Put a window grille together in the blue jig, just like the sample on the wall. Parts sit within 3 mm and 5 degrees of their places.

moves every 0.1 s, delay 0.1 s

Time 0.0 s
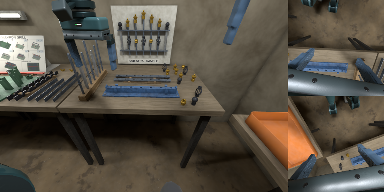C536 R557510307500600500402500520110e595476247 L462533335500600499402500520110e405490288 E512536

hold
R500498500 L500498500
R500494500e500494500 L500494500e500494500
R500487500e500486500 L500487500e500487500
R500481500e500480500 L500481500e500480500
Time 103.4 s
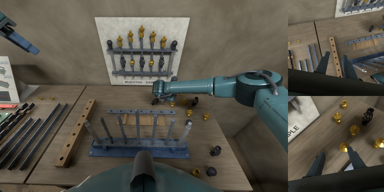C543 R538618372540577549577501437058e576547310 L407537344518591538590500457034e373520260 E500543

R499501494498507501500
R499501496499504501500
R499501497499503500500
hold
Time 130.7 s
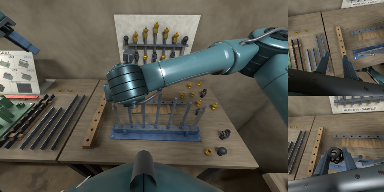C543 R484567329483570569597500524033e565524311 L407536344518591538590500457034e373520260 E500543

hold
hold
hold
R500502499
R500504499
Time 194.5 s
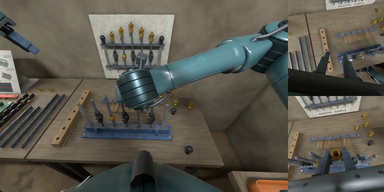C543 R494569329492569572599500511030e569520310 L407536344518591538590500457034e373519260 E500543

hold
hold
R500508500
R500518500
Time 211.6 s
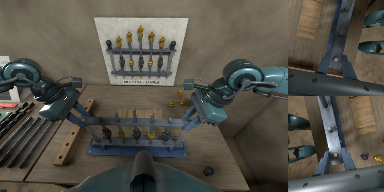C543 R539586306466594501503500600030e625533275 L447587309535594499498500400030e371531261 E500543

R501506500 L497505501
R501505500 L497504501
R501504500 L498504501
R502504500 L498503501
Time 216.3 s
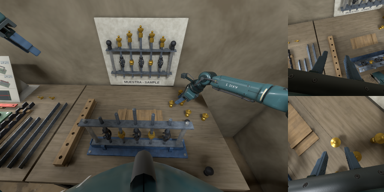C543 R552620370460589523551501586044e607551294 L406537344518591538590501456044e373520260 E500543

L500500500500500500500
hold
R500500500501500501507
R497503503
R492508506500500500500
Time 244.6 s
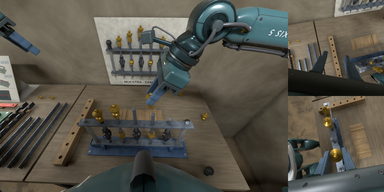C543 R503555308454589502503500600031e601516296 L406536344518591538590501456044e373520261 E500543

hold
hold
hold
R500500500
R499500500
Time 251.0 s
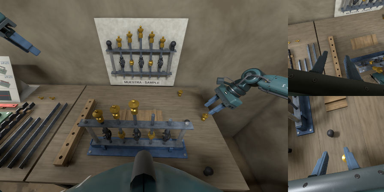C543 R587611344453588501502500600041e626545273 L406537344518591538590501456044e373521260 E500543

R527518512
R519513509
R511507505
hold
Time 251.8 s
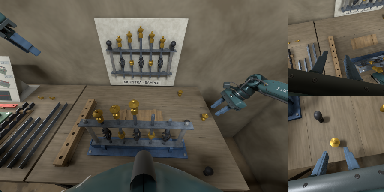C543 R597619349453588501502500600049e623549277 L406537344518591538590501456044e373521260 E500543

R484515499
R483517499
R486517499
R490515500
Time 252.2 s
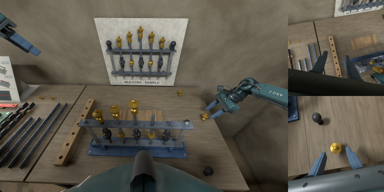C543 R591626349453588501502500600051e621551279 L406537344518591538590501456044e373521260 E500543

R492513500
R493511500
R496506500
hold
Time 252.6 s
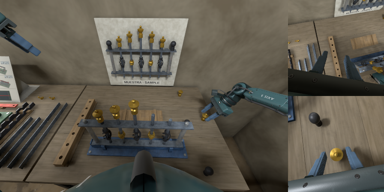C543 R588631349453588501502500600051e620553280 L406537344518591538590501456044e373521260 E500543

hold
R500500500500500500460
R500500500500500500460
R500500500500500500460
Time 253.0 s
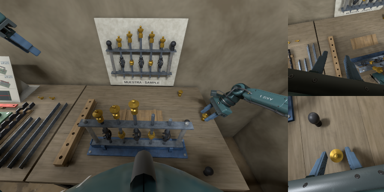C543 R588631349453588501502500600038e620553280 L406537344518591538590501456044e373521260 E500543

R500500500500500500462
hold
hold
R500498500
R500491500
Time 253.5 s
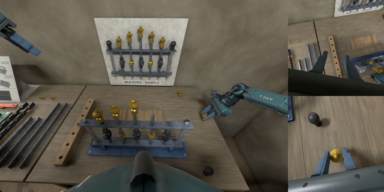C543 R588631349453588501502500600032e620553280 L406537344518591538590501456044e373521260 E500543

R499480500
R493469496
R484462491
R473461484e512480486
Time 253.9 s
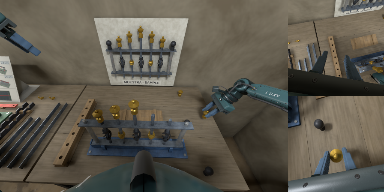C543 R584619347453588501502500600032e623548276 L406537344518591538590501456044e373521260 E500543

R464464479
R460467477
R460466477
R460466477
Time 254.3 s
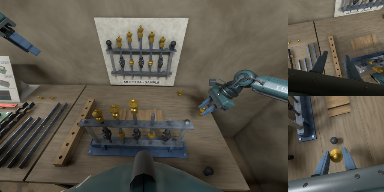C543 R568604338454589501502499600032e627542271 L406537344518591538590501456044e373520260 E500543

R461466477
R460466477
R460466477
R459466477e495487508
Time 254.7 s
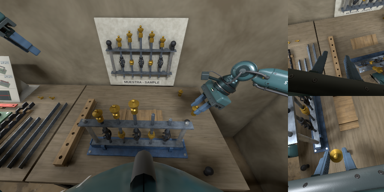C543 R552590328454589501502500600032e627538271 L406537344518591538590501456044e373520260 E500543

R460466477
R461467478
R460466477
R460466477
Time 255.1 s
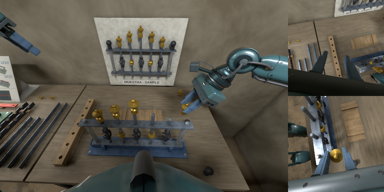C543 R535576318453589501502500600032e623532277 L406537344518591538590501456044e373520260 E500543

R460466477
R465470480e482479519
R470475483
R478481488
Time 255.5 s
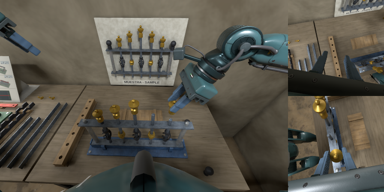C543 R520564309453588501502500600032e616524285 L406537344518591538590501456044e373520260 E500543

R485487492
R493494496
hold
hold
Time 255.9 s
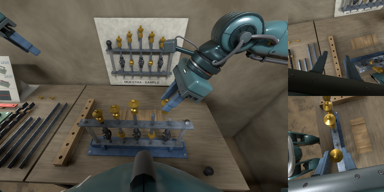C543 R516560307453588501502500600032e613522288 L406537344518591538590501456044e373520260 E500543

hold
hold
R494499500
R487499500
R482500501
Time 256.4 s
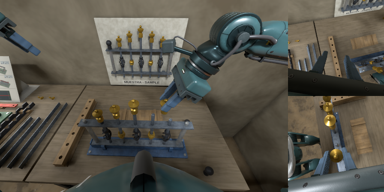C543 R514560307453588501502500600032e611521290 L406537344518591538590501456044e373520260 E500543

R482503501
R486505500500501500500
R490507500
R495504500
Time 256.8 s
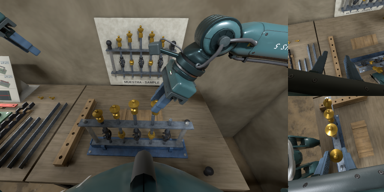C543 R508562307453588501502500600032e606521294 L406537344518591538590501456044e373520260 E500543

hold
hold
R500500500
R500502500
R500504500
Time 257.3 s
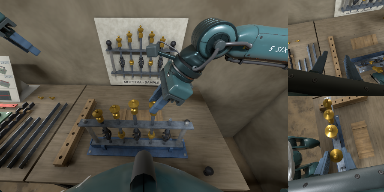C543 R507563307453588501502500600032e606521294 L406537344518591538590501456044e373520260 E500543

R500504500
R500504500
R500504500
R500504500
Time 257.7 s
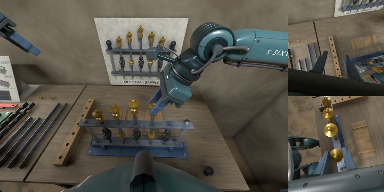C543 R507565307453588501502500600032e606522294 L406537344518591538590501456044e373520260 E500543

R500505500
R500505500
R500505500
R501505500
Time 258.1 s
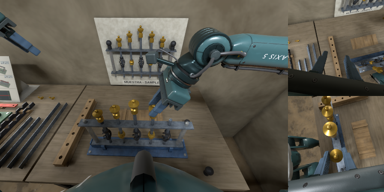C543 R507567307453588501502500600032e606523295 L406537344518591538590501456044e373520260 E500543

R501504500
R500503500
R500500500
hold
hold
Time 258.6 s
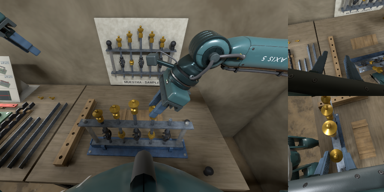C543 R507568307453588501503500600032e606523294 L406537344518591538590501456044e373520260 E500543

hold
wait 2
R500500500500500500510
R500500500500500500509
hold
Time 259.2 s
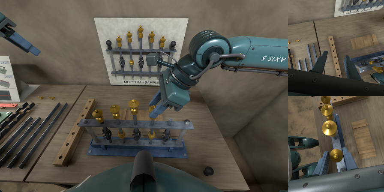C543 R507568307453588501502500600041e606523295 L406537344518591538590501456044e373520260 E500543

hold
R502498499
R508493499
R517487500
R527483501
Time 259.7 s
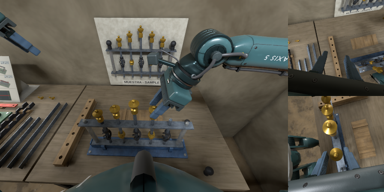C543 R509566307453588501503500600041e609523292 L406537344518591538590501456044e373520260 E500543

R536488503500502500500
R542504507500505500500
R545520511499508500500
R545527513499509499500
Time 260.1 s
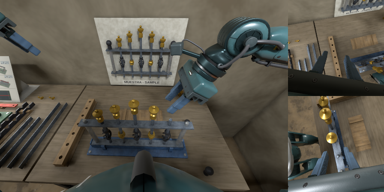C543 R525564309453588504508500600041e621528279 L406537344518591538590501456044e373520260 E500543

R545529512500508499500
R544529512500508500500
R544529512500509500500
R544530513500509499500
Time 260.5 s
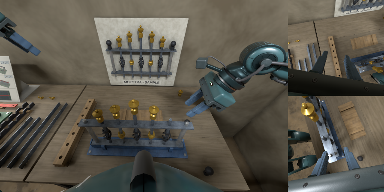C543 R544576315454588509520500598041e630535265 L406537344518591538590501456044e373520260 E500543

R542532514500509499500
R539534515500509500500
R536538516500509500500
R532540517500509499500
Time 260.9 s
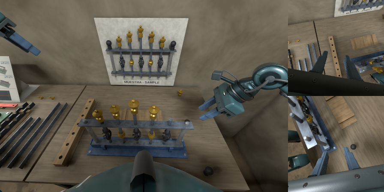C543 R561590321456588515533501595041e634538255 L406537344518591538590501456044e373520260 E500543

R528543518500509499500e501503500
R524544519501509500500
R520542519501508500500
R517538516500507499500
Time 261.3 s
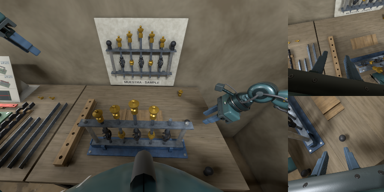C543 R572608328458588521544500590041e633541257 L406537344518591538590501456044e373520260 E500543

R513531514500506499500
R509521510500504500500
R505513506501503500500
hold
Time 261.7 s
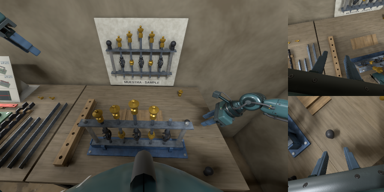C543 R577620334460588523551501586041e632544260 L406537344518591538590501456044e373520260 E500543

R501501500
hold
hold
B500502500
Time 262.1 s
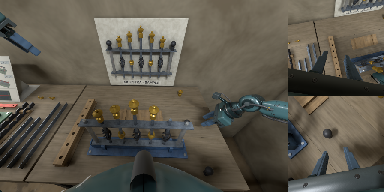C543 R578621334460588524552500586041e632544260 L406537344518591538590501456044e373520260 E500543

B500507500
B500515500
B501522500
B501523500
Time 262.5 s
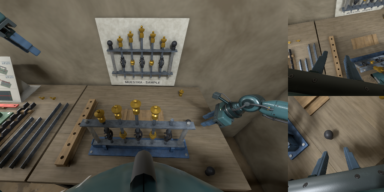C543 R577621334460588524552500586041e630544260 L406537344518591538590501456044e371520260 E500543

B501518501
hold
hold
hold
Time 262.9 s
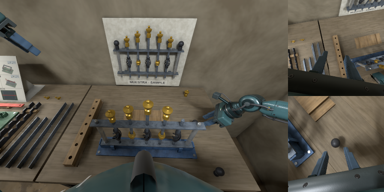C543 R578621334460589524552500586041e632544260 L407537344518591538590500456044e373520260 E500543

R496505503500500500509 B500501500
R490510506
R487514508
R488516508
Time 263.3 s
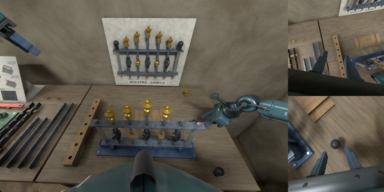C543 R575623336460588524552500586050e631545264 L407537344518591538590501456044e373520260 E500543

R491516506
R492514505
R493512504
R495510503
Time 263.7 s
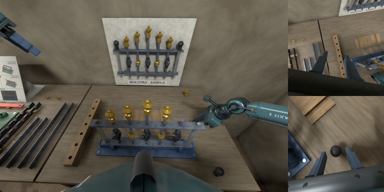C543 R571630338460588524552500586050e628548269 L406537344518591538590501456044e373520260 E500543

R498506501
R499502501
hold
hold
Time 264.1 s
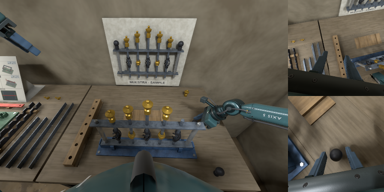C543 R570632339460588524552500586050e627549270 L406537344518591538590501456044e373520260 E500543

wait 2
R500499500500500500460
R500499500500500500460
R500500500500500500460
R500500500500500500460
hold
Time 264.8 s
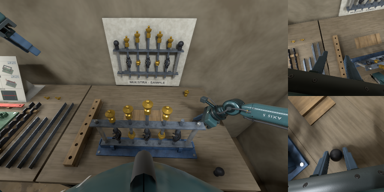C543 R570632339460588524552500586030e627549270 L406537344518591538590501456044e373520260 E500543

hold
R500495500
R500486500
R499473500500501500500
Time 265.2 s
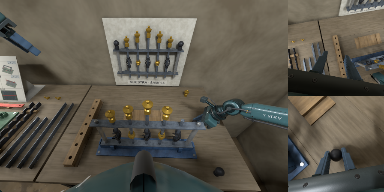C543 R570631339460588524552500586030e628548269 L406537344518591538590501456044e373520260 E500543

R497462499500502500500
R494453499500503500500
R490448497500505500500
R488446497500506500500
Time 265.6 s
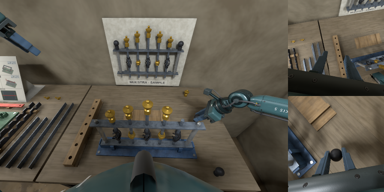C543 R568614338461589526555500584030e630543265 L406537344518591538590501456044e373520260 E500543

R488445496500506500500e504484494
R487444497500506501500e502485498
R487445497500507501500e500485499
R487445497500507500500
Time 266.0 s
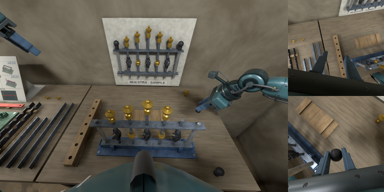C543 R563591337464588530563500578030e631536263 L406537344518591538590501456044e373520260 E500543

R488446496500506500500
R487446496500506500500
R486446496500507500500
R480449494500507500500
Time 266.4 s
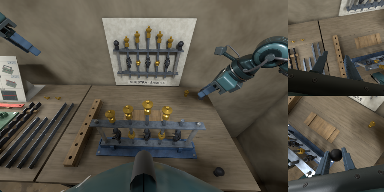C543 R558568335467588533570499571030e629530267 L406537344518591538590501456044e373520260 E500543

R473453491500507500500e487477519
R464462488500508500500e483475523
R456473485500508500500e479474526
R451485483500507500500
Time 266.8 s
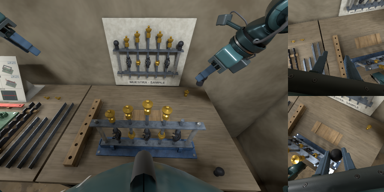C543 R545550331471588537578499563030e622520276 L406537344518591538590501456044e373520260 E500543

R449493482500507500500
R448498482500507500500
R447500481500507500500
R448500482500507501500e455475527
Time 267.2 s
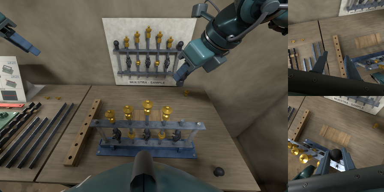C543 R524547323475589539584499555030e607511289 L406537344518591538590501456044e373520260 E500543

R448500481500507501500e451474523
R448500481500507500500e447475520
R448500481500507500500
R449502482501507500500
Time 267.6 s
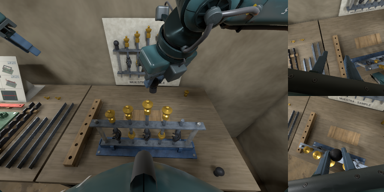C543 R502547315479589541589499546030e584500298 L406537344518591538590501456044e373520260 E500543

R449505482501507501500
R450511482500507501500
R452518483500507501500
R456526484500507500500
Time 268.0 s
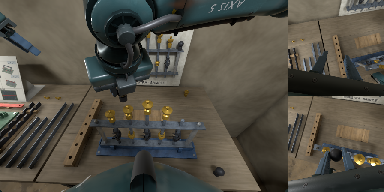C543 R480551307483588544593499537030e559496301 L406537344518591538590501456044e373520260 E500543

R460533485500507500500
R466536488501506500500
R473535491501505501500
R481529493500504501500
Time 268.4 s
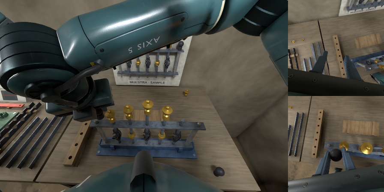C543 R464565301488588545596499527030e538500300 L406537344518591538590501456044e373520260 E500543

R487520495
R493511497500501500500
R497505499e494499497
hold
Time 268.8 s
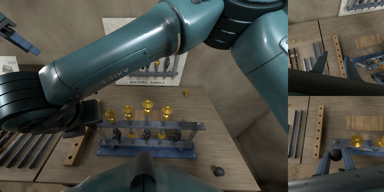C543 R459572300489588546597500524030e532502299 L406537344518591538590501456044e373520260 E500543

hold
hold
R499498506
R497497513
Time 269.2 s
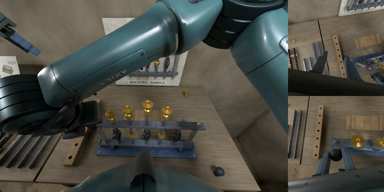C543 R459573300489588546597499524030e532502299 L406537344518591538590501456044e373520260 E500543

R495498519
R495500520
R496503517
R498506511
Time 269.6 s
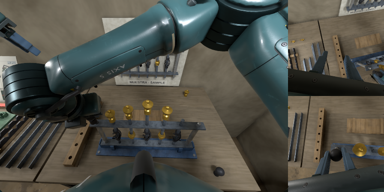C543 R457572307489588545597500524030e533504300 L406537344518591538590501456044e373520260 E500543

R499504505
hold
hold
hold
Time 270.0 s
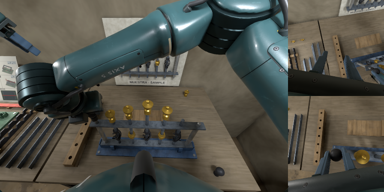C543 R457574309489588546597499524030e533505301 L406537344518591538590501456044e373520260 E500543

R500501500
R499503500
R499504500
R500504500
R500504500
